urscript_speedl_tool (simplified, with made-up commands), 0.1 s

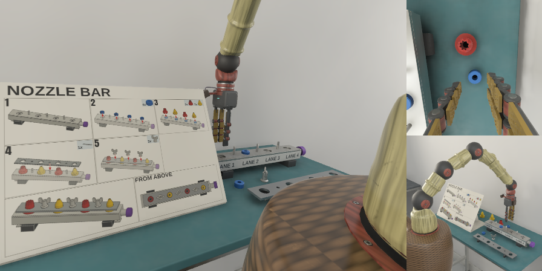R 81 208 777, 1 100 -1, -46 1 89, 41. Base. Camera 289, 1 25 97, 100 -6 0

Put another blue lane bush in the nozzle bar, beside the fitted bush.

speedl(in_tool([0.000, 0.000, 0.000, 0.00, 0.00, 0.00]), a=5)
rq_move(175)
set_base([0.000, 0.000, 0.00])
